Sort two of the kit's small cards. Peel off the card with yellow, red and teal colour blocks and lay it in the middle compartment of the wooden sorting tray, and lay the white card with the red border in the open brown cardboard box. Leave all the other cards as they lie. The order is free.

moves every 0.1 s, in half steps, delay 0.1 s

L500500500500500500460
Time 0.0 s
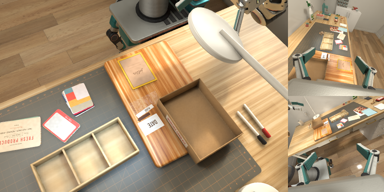C562 R419623470533559426406512468144e408636584 L536613354426554461453500588144e618647414

L482508494
L452522487502500498500
L418538480502500496500
L393548476502502494500
L381554476502502494500
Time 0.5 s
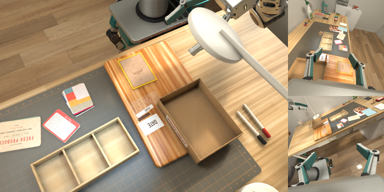C562 R419623470533559426406512468144e408636584 L527617351426556461453500589104e616646411

L378558479504502492500e463490431
L378562483504500492500
L378564487504500492500
L380566488504500492500
L382568492504502492500
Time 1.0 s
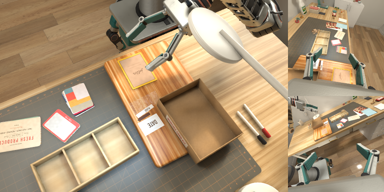C562 R419623470533559426406512468144e408636584 L501630347430561464454500589104e609644397

L382572494504502492500
L384576496504502492500e429494441
L386580498504502492500e421504450
L390584500504502494500e419508458
L394588502504502494500e425502462
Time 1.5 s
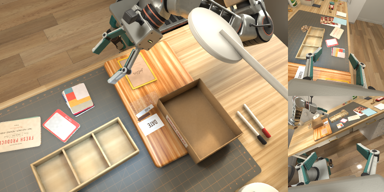C562 R419623470533559426406512468144e408636584 L476645346434567467455500589104e595641382

L398594502504500494500e425506472
L406598500504500494500e431502475
L416604498504502494500e439498475
L430600493e452492477
L446592489e464494483
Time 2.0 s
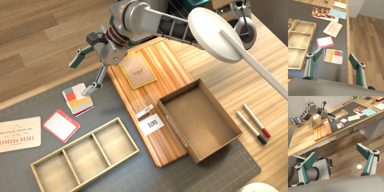C562 R419623470533559426406512468144e408636584 L456666346437571469456500590104e579641375

L464568491e476498492
L482538494500500500500
hold
L498502500
hold
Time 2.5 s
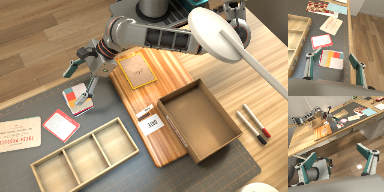C562 R419623470533559426406512468144e408636584 L450677345437572469456500590104e574640373

L500502500500500500493
L502508502e504486490
L502520504498500500500e507458474
L502530506496500498500e507418450
L502534506e497392438
L506534502e489384438
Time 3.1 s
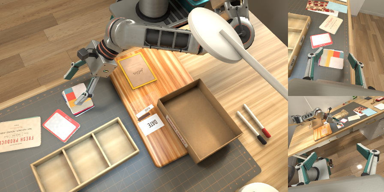C562 R419623470533559426406512468144e408636584 L449680346438571468456502590097e574630366

L512532496500498498500e489412456
L512530494e496458480
L508524498502500498500e500492496
hold
hold
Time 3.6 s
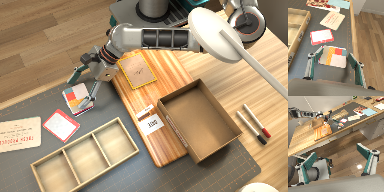C562 R419623470533559426406512468144e408636584 L451686345439572467455503589097e573619361

hold
L500502500502500498500
L498504500504500492500
L496506502508500486500
L496506502506500486500
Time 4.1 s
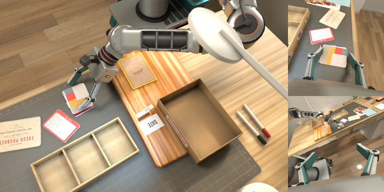C562 R419623470533559426406512468144e408636584 L451687345441574469456502590097e572620361

L498508502
L500510500
L500510502
hold
L500506500
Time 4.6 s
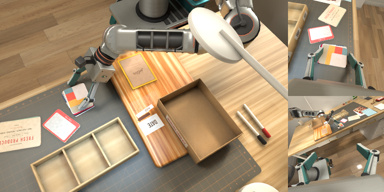C562 R419623470533559426406512468144e408636584 L450688345444577470456503590097e569620361

L500506500
hold
hold
L500504500
L500502500
hold
hold
L500502500502500500482
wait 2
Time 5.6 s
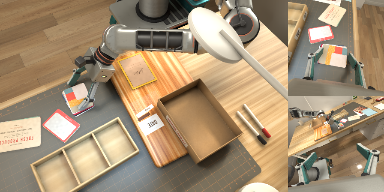C562 R419623470533559426406512468144e408636584 L450688345445578470456503590096e569620361

hold
L502506500
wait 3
L502506500502500500513
hold
hold
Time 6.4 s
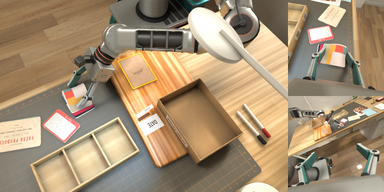C562 R419623471533559426406512468144e408636584 L450688346444577470456503590083e569620361

hold
L502500500
L500496500
L500492500
hold
hold
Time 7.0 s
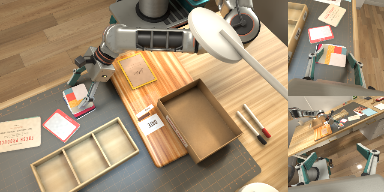C562 R419623470533559426406512468144e408636584 L451688346445578470456503590094e569620361

hold
L500500500
hold
L500500500500500500496
L500498502500498500500
L498496504
L498498504498498500500
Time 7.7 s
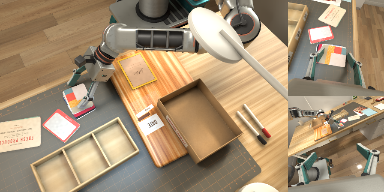C562 R419623470533559426406512468144e408636584 L451687346445578470455503589090e569620361

L498504502498498498500
L504508494
L508506486
L510502480498500500500
L510500482
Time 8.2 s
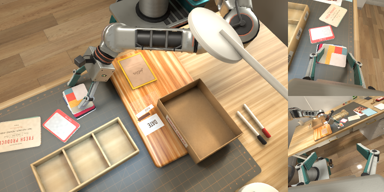C562 R419623470533559426406512468144e408636584 L451688345446578469454504589090e569620361

L506496492500500500500
L500492500502500502500
L498490504
hold
L500498502502500500500
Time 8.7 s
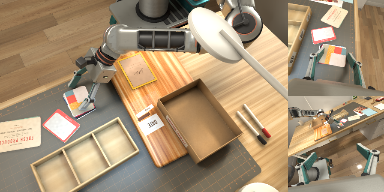C562 R419623470533559426406512468144e408636584 L452687344445577469454503589090e570619361

hold
hold
L500502496500502500508
L500506492500504500500
L500508492
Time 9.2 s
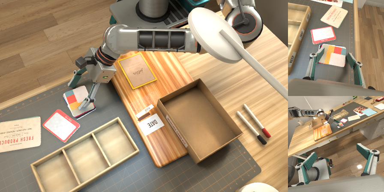C562 R419623470533559426406512468144e408636584 L452687343445578470455503589095e570619360

L502510496500504500500
L500510500
L502510500
L500508500
hold
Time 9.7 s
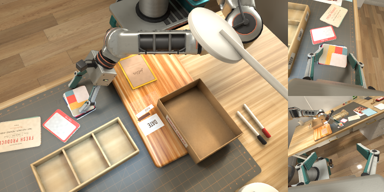C562 R419623470533559426406512468144e408636584 L452688343444578471457503590098e571619361

hold
L500502500
L500500500
hold
hold
L500500500502500500482
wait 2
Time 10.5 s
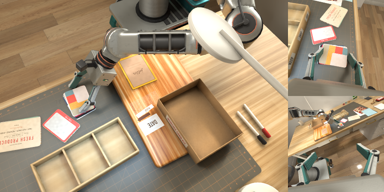C562 R419623470533559426406512468144e408636584 L452688343444578471457503590089e571619361

hold
hold
hold
L502506500500500500514
hold
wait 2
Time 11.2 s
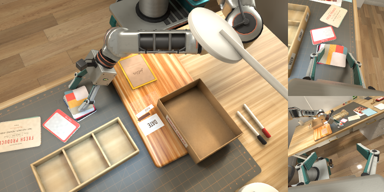C562 R419623470533559426406512468144e408636584 L452688343444578471457503590095e571619361

hold
hold
L500498498
L500494500
L500492500
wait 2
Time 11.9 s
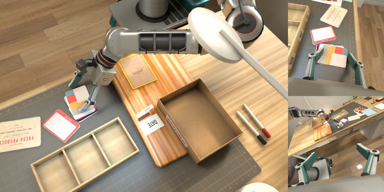C562 R419623470533559426406512468144e408636584 L452688343444578471457503590095e571619361

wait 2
L500502496502500500511
L500504494502502500500
L500504494
L502506496
L502508498
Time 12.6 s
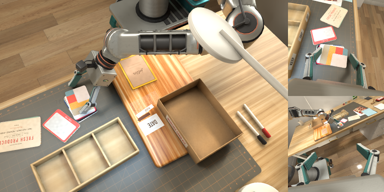C562 R419623470533559426406512468144e408636584 L452688342444578472457502590106e571618360

L502510498
hold
L500504500
hold
hold
L500504500502500500494
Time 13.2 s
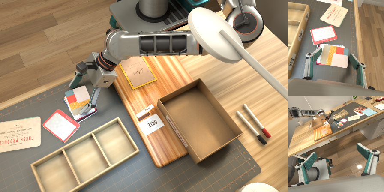C562 R419623470533559426406512468144e408636584 L452689342444578472458502591106e571619361

hold
hold
hold
L500504502504500502500
L502500502510500506500
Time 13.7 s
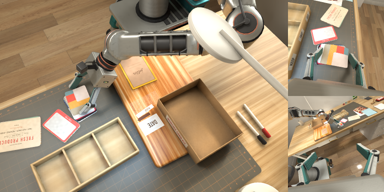C562 R419623470533559426406512468144e408636584 L452689341444578472458503591100e571619361

L502498500514500506500
hold
hold
hold
L500504502
